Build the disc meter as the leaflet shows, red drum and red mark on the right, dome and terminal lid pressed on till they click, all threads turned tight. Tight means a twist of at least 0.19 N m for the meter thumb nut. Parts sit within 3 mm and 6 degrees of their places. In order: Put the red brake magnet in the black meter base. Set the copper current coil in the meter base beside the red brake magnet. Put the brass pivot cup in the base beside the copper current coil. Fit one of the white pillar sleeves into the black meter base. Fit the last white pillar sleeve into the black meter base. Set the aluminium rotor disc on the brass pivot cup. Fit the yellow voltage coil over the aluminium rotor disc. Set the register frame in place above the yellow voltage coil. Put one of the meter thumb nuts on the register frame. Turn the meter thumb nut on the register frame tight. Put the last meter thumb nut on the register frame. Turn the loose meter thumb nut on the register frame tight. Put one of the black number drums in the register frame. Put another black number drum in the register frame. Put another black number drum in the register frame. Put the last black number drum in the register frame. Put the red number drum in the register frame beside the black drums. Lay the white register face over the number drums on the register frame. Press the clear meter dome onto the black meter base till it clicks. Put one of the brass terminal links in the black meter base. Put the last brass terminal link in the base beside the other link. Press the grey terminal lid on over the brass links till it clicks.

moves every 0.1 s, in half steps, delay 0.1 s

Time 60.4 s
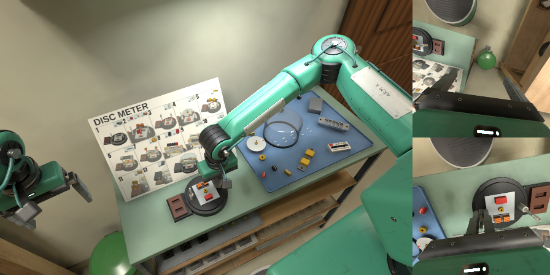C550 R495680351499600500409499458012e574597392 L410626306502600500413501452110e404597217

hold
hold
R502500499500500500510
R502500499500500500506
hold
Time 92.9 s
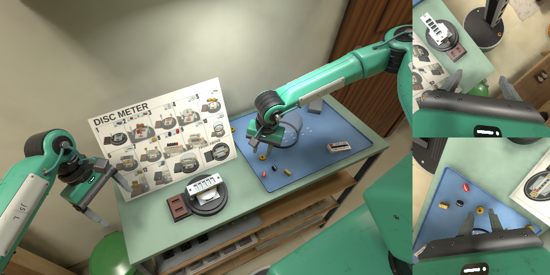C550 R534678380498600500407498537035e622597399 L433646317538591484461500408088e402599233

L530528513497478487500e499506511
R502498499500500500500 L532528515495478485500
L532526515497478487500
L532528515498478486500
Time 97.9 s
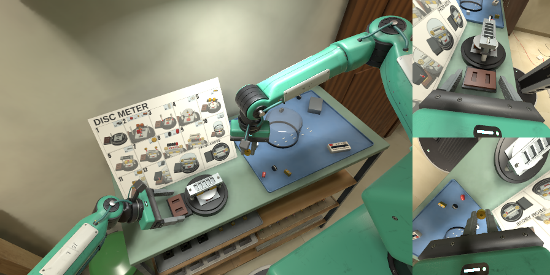C550 R517664369499600500400499507020e607590398 L462685336575557535542500409088e401619232

R432486453500466500500e419500489 L502498499501500502460
R432486453498466501500e420500485 L503498500500500500460
R430486453500464503500 L503498500500500500490
R431486454501464502500 L503498500500500500490
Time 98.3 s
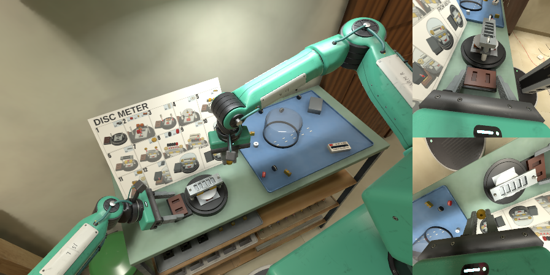C550 R502661359499600500402499480020e589588395 L462685335574557535542501409072e402618232

R431486454500466500500 L503498500500500500490
R432486453500466500500
R432486453498464501500
R434486454500464503500
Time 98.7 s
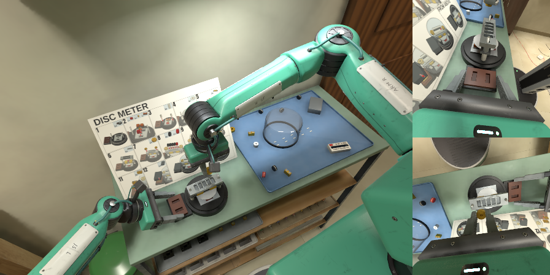C550 R486658349500600500410500455020e572589390 L462685335574557535542501409072e402618233

R438498459501470502500
R447510464501474502500
R469526477500484500500
R489532491498492501500e482516492
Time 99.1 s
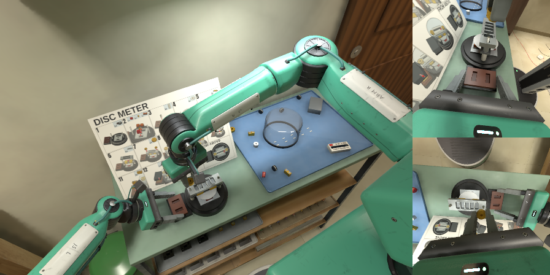C550 R473659340500600500422500437020e558591383 L462685335574557535542501409072e402618233

R502522499e497510500
hold
hold
hold
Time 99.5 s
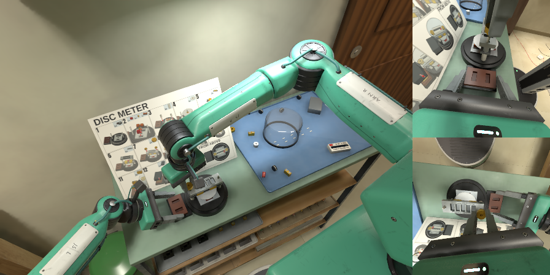C550 R473663340499600499423499436020e556593382 L462685335574557535542501409072e402619233

R503502500
R503506500
R503508500
R503506500
R504504499
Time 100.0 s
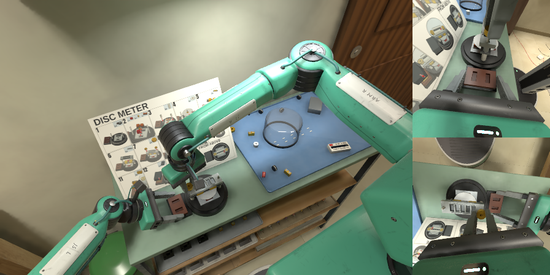C550 R473664340499600499423499436020e556594382 L462685335575557535542501409072e401619233

R504506499
R503506500
R502506499
hold
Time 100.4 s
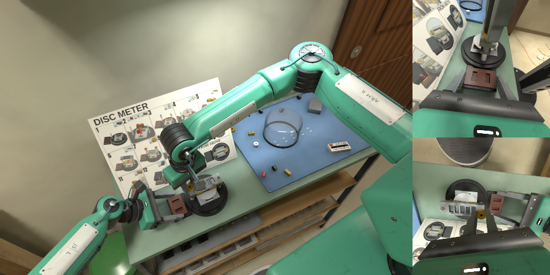C550 R473666340499600499423499436020e556595382 L462685335575557535542501409072e401619233

hold
R503500497500546500500
R503500497500592500500
R503500497500610500500
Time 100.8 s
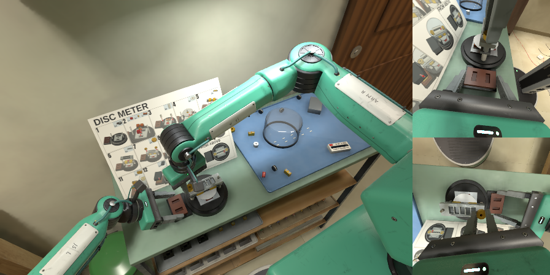C550 R473666340499600500416499446020e555595382 L462685335574557535542501409072e402619233

R503500497500610500500
R503500497500610500500e498482494
R504500499500612500500
R504500499500612500500
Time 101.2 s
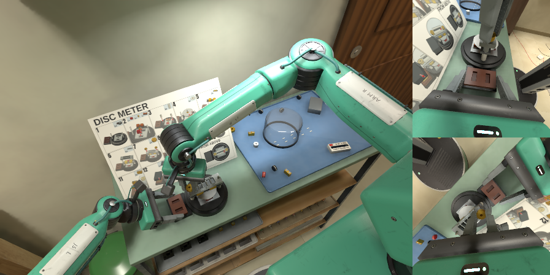C550 R473666340499600500403499525020e555591381 L462685335575557535542501409072e402619233

R504500499500612500500
R504500499500612500500e494478490
R506500498499610498500
R506500498499610498500
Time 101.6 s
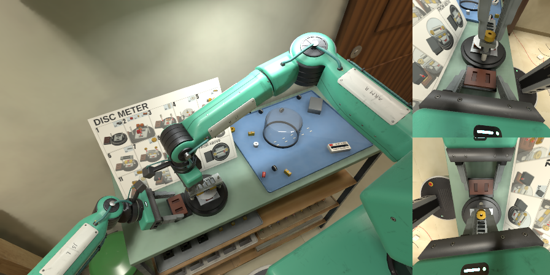C550 R473666340499600500453500588020e555587380 L462685335575557535542501409072e401619233

R506500498500610500500
R506500498499610498500
R505500496499610498500
R505500496499612498500e490472482
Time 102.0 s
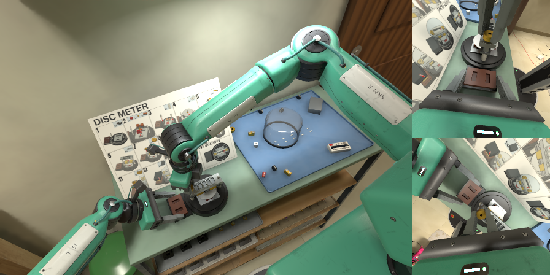C550 R473666341499600500532501595020e554582378 L462685335575557535542501409072e401619233

R505500496499610498500
R505500496499610498500
R505500496499610498500
R505500496499612498500
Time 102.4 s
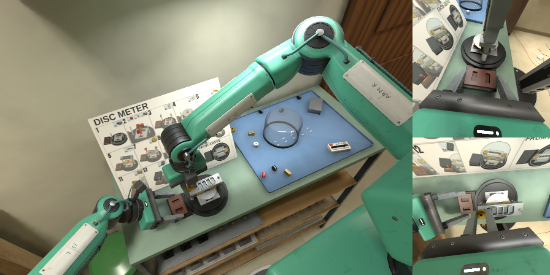C550 R473666341499600500591501541020e553575374 L462685335575557535542501409072e402618233

R505500496499612498500
R503500495499610498500
R503500495499602498500
R503500495499566498500
